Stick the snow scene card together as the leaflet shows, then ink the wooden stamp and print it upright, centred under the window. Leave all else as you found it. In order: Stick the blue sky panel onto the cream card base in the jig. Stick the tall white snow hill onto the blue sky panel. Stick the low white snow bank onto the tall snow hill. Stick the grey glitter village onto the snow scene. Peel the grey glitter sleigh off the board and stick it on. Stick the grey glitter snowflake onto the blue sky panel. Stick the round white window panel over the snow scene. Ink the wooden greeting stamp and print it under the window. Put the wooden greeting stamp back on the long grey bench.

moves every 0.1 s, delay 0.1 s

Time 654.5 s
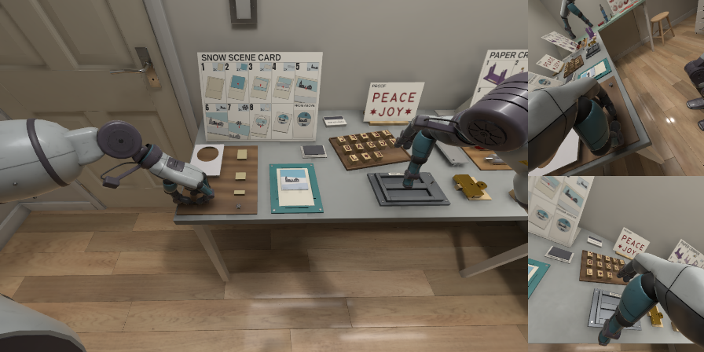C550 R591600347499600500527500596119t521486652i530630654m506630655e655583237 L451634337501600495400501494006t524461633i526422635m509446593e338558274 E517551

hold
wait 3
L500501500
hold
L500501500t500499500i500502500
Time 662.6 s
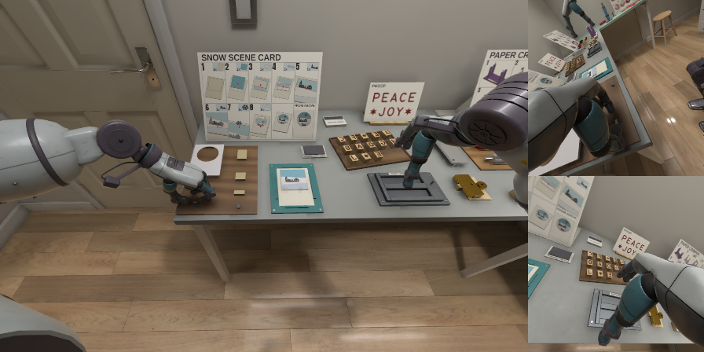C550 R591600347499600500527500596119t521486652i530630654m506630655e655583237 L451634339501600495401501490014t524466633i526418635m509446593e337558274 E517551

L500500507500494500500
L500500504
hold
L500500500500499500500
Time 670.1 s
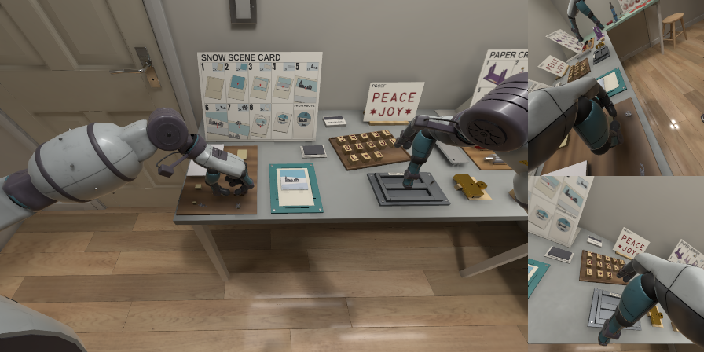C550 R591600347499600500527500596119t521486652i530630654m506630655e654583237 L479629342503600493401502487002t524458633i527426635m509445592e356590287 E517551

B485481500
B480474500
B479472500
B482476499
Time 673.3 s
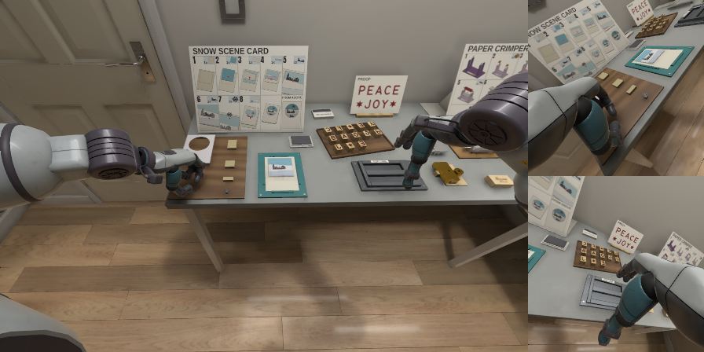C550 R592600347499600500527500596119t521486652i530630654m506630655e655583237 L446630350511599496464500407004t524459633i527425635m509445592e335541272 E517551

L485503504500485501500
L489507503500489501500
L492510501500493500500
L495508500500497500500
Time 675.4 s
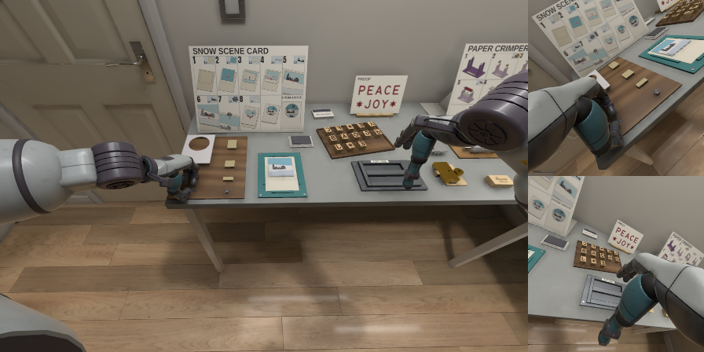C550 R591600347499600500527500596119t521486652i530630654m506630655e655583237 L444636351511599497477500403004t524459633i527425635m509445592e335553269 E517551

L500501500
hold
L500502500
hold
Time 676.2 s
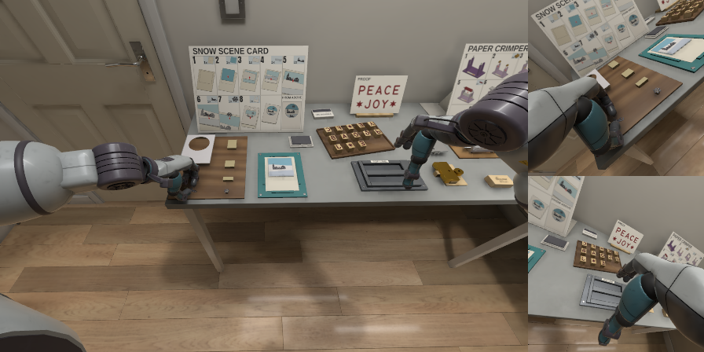C550 R591600347499600500527500596119t521486652i530630654m506630655e655583237 L444637351511599497477500403004t524459633i527424635m509445592e335554269 E517551

hold
L500500500
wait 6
L501500500
L502500500
L502501500
hold
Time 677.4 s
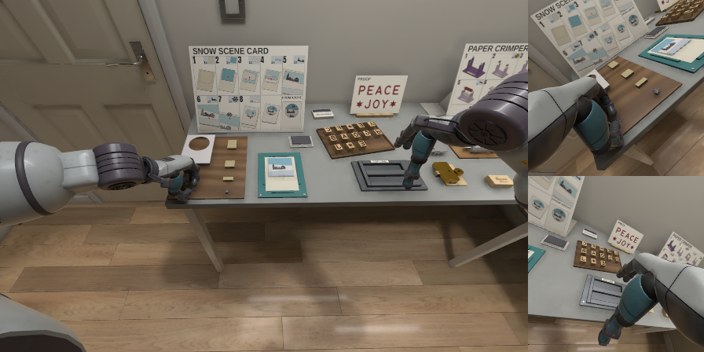C550 R591600347499600500527500596119t521486652i530630654m506630655e655583237 L445637351511599497477500403004t524459633i527424635m509445592e335555269 E517551

hold
Lt500497500i500502500
Lt500495500i500505500
hold
Lt500496500i501505500
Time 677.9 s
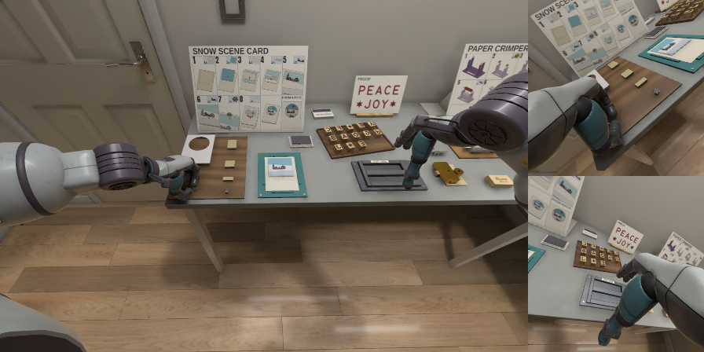C550 R591600347499600500527500596119t521486652i530630654m506630655e655583237 L445637351511599497477500403000t524455633i527428635m509445592e335556269 E517551

L500501499t500497500i501505500
Lt500501499i500501499
L500502499t500500499m500500498
Lm500500496
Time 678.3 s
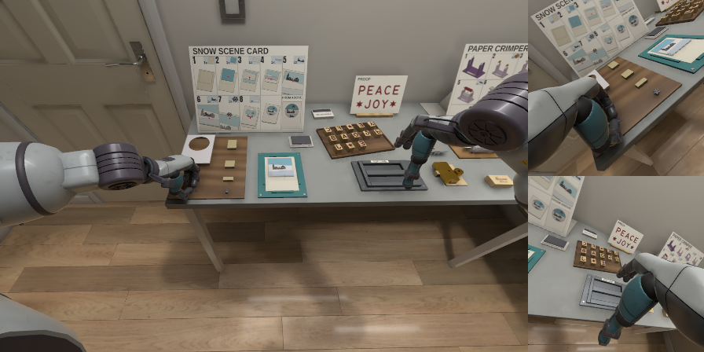C550 R591600347499600500527500596119t521486652i530630654m506630655e655583237 L445637351511599497477500403000t524455633i527429635m509445592e335556269 E517551

Lt500499500i500502500
Lm500500497
Lm500500498
hold
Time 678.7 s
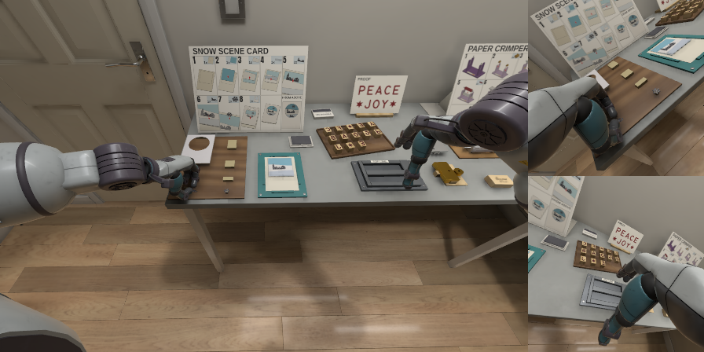C550 R591600347499600500527500596119t521486652i530630654m506630655e655583237 L445637351511599497477500403000t524455633i527429636m509445588e335556269 E517551

hold
L500500500
L500501500
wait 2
L499500499
hold
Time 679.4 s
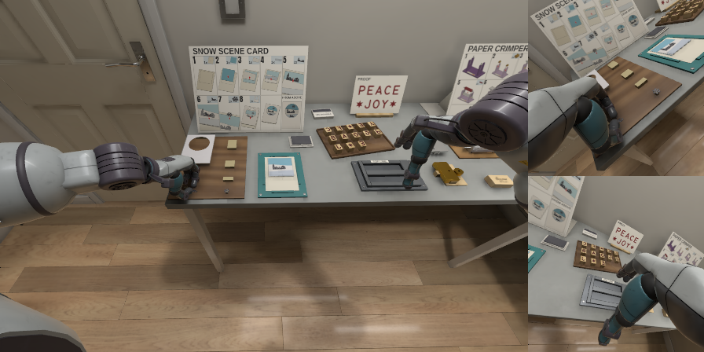C550 R591600347499600500527500596119t521486652i530630654m506630655e655583237 L445637351511599497477500403000t524455633i527429636m509445587e335556269 E517551

L500499500t500498499
L500498500
L500497500
L500497500
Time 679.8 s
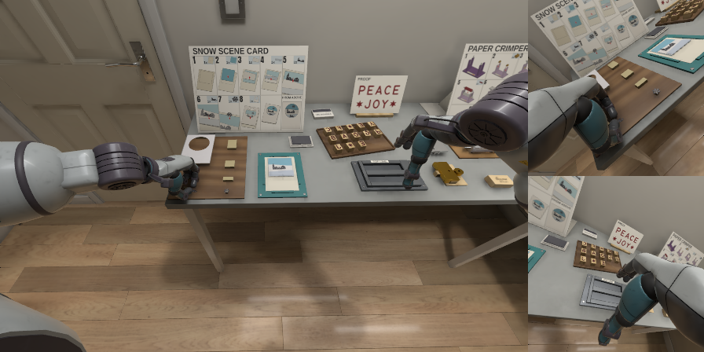C550 R591600347499600500527500596119t521486652i530630654m506630655e655583237 L445637351511599497477500403000t524455633i527429636m509445587e335555269 E517551

hold
hold
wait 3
L500496500
L501493501
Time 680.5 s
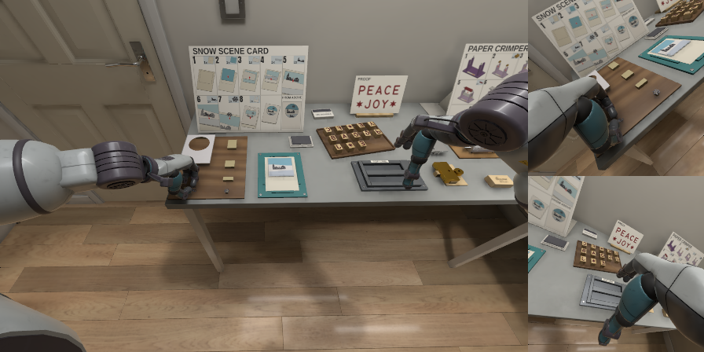C550 R591600347499600500527500596119t521486652i530630654m506630655e655583237 L445636351511599497477500403000t524455633i527429636m509445587e335554269 E517551

L506489502
L513488503500498500500
L522491505500497500500
L528497507500496500500
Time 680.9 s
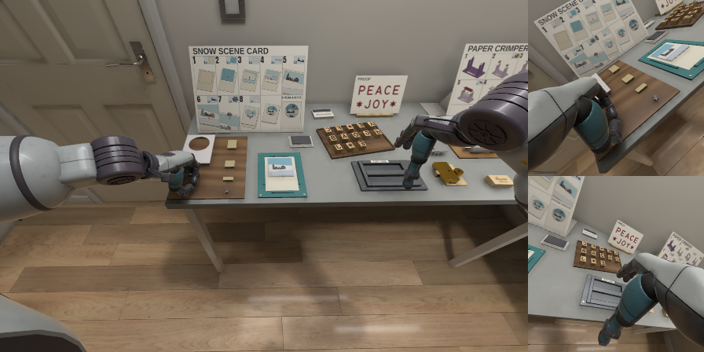C550 R591600347499600500527500596119t521486652i530630654m506630655e655583237 L448631352511599497479500402000t524455633i527429636m509445587e337565269 E517551

L535500508500495500500
L542500510500494501500
L549500511500493501500
L555500512500492501500
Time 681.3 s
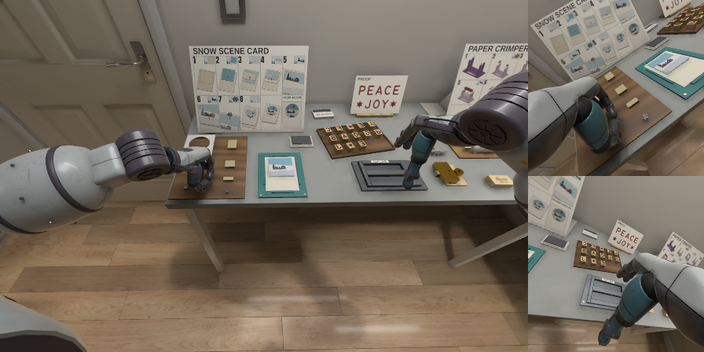C550 R592600347499600500527500596119t521486652i530630654m506630655e655583237 L462631355512599498486499401000t524455633i527429636m509445587e353595277 E517551

L558500513501491500500
L560499514501491500500e570548538
L560500513500491501500e571538537
L559500514500491501500e571531535
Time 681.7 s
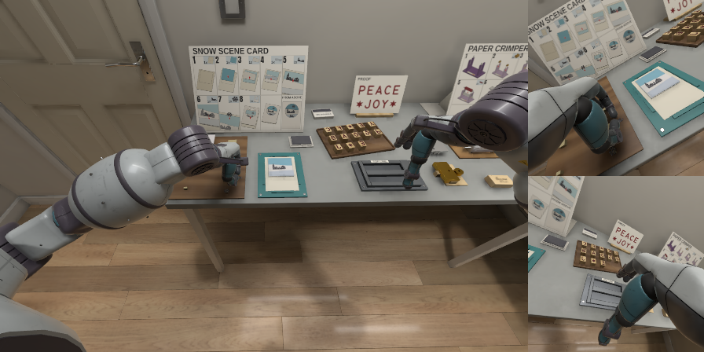C550 R591600347499600500527500596119t521486652i530630654m506630655e655583237 L485631361512599499498499400000t524455633i527429636m509445587e381615292 E517551

L558500513501491501500e570525530
L552500512501492500500e562519525
L545500510501493500500e553512519
L531506507
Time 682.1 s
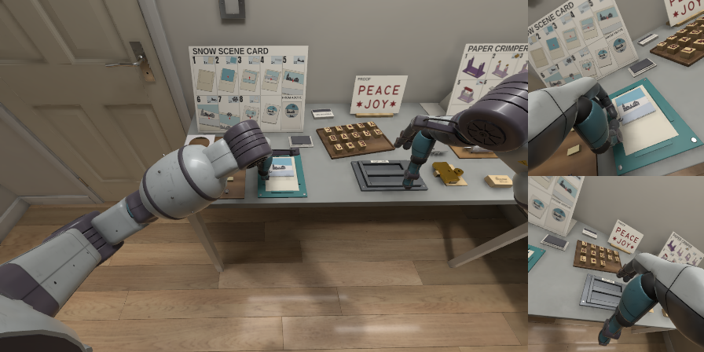C550 R591600347499600500527500596119t521486652i530630654m506630655e654583237 L507631367512599500510499401000t524455633i527429636m509445587e406624303 E517551

L520510504501497500500
L508510502
hold
hold
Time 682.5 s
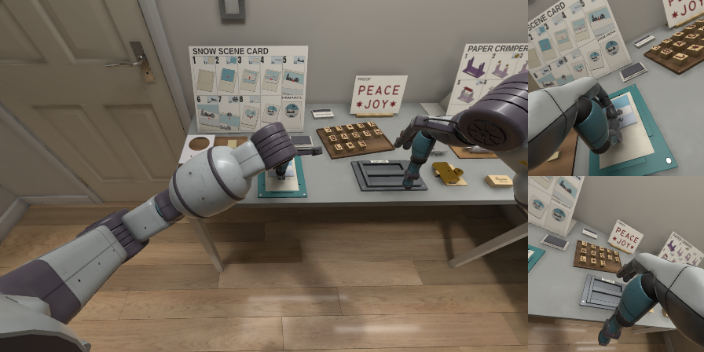C550 R591600347499600500527500596119t521486652i530630654m506630655e655583237 L514634368511599501514500401000t524455633i527429636m509445587e412625304 E517551

hold
hold
hold
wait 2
L499501500500498500500
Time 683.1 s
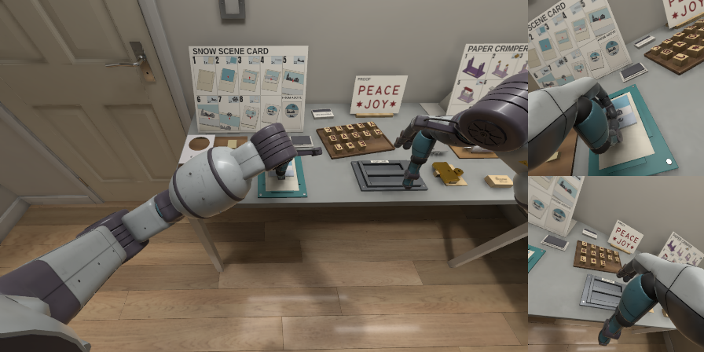C550 R591600347499600500527500596119t521486652i530630654m506630655e655583237 L514634368512599502514500401000t524455633i527429636m509445587e412625304 E517551

L498502501
L499503500
L499503500
L500503500
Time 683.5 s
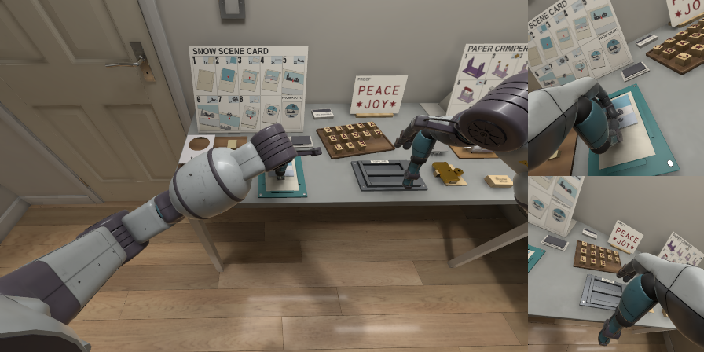C550 R591600347499600500527500596119t521486652i530630654m506630655e655583237 L514635369512599502516500401000t524455633i527429636m509445587e412626303 E517551

L500502500
L500502500
L500502500
hold
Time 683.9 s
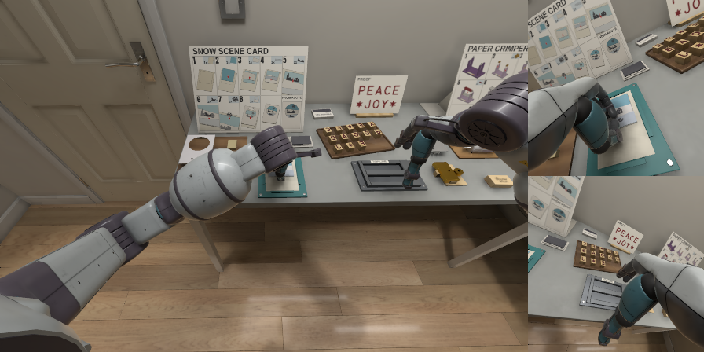C550 R591600347499600500527500596119t521486652i530630654m506630655e655583237 L514636369512599502516500401000t524455633i527429636m509445587e411626303 E517551

L500501500
L500502500
hold
L500500500
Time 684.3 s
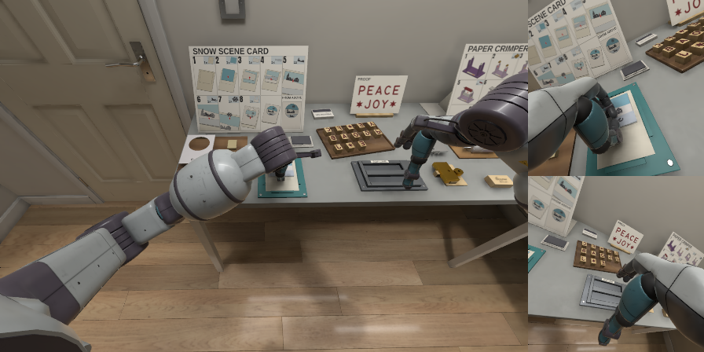C550 R592600348499600500527500596119t521486652i530630654m506630655e655583237 L514636369512599502516500401000t524455633i527429636m509445587e411626303 E517551

hold
hold
hold
hold
hold
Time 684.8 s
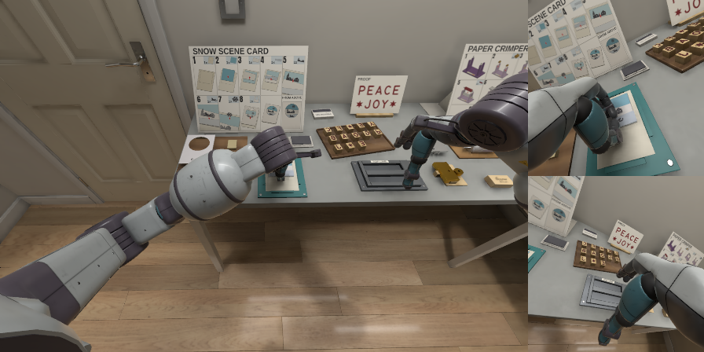C550 R591600347499600500527500596119t521486652i530630654m506630655e655583237 L514636369512599502516500401000t524455633i527429636m509445587e412626303 E517551

Lt501499500
Li500501500
Lt500501500i500499500
L500500500
Lt500502500i500498500
